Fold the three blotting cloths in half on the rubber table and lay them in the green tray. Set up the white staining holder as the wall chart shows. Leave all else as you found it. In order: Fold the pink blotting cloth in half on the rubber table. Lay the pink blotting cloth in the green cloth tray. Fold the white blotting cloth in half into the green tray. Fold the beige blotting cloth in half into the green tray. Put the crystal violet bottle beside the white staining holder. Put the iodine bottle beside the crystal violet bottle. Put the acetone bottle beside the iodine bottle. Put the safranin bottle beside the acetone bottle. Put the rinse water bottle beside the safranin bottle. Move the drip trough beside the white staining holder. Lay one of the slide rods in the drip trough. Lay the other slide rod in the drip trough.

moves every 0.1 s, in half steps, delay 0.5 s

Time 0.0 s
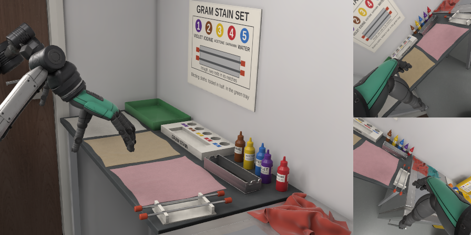C518 R461596485500600500597500523096t515488623i521606624m504606625r487607622l472604602e397595421 L414597580500600499403500477096t515512623i521394624m504394625r487393622l472396602e351577646

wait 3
R500502500e493492497 L500502500e496494501
Re489486496 Le492488501
Re487482494 Le490482501
Re487480494 Le490484501
Re485476492 L500502500e488480502
R502502500e483472492 Le486476502
Re481470493 Le486474500
Re481468493 Le484472500
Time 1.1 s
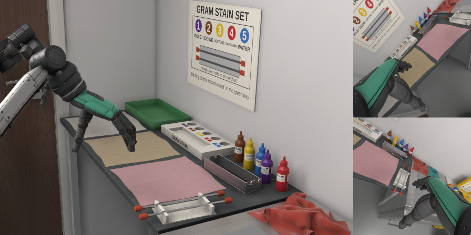C518 R461596485499600500597500523096t515488623i521606624m504606625r487607622l472604602e396593421 L414597580500600499403500477096t515512623i521394624m504394625r487393622l472396602e349575646

Re481468493 L498502500e486472500
R500502502e481466495 Le486472500
Re481460493 Le486466500
Re483466494 Le488470500
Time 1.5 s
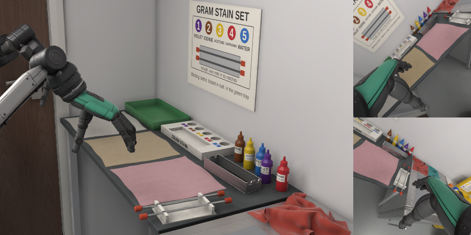C518 R461597485499600500597501523096t515488623i521606624m504606625r487607622l472604602e393589419 L415598580500600499403500477096t515512623i521394624m504394625r487393622l472396602e348572646

Re483470494 Le490474499
R500498500e483466496 Le488470498
Re483460494 Le488464498
Re485464496 Le490468497
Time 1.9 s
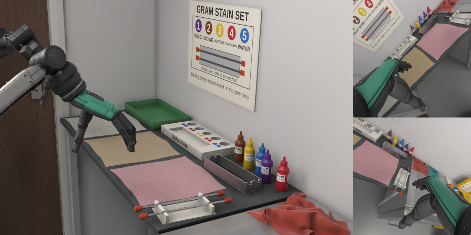C518 R461597485499600500597501523096t515488623i521606624m504606625r487607622l472604602e388580418 L415598580500600499403500477096t515512623i521394624m504394625r487393622l472396602e344564646

Re486466498 L498500500e492470497
Re488464498 Le492468497
R500500500e488466498 Le492470497
Re490466499 Le493470497
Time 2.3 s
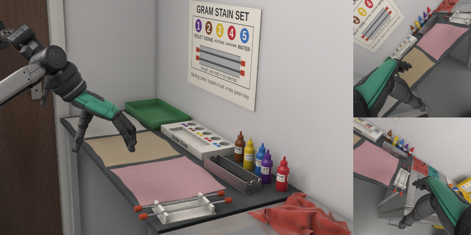C518 R461597485499600500597501523096t515488623i521606624m504606625r487607622l472604602e386575417 L415598580500600499403500477096t515512623i521394624m504394625r487393622l472396602e342559645

R500498500e490464499 Le493468497
R500500500e490464499 Le495468497
R500498500e490464499 Le495468497
Re492470501 L498498500e495472497
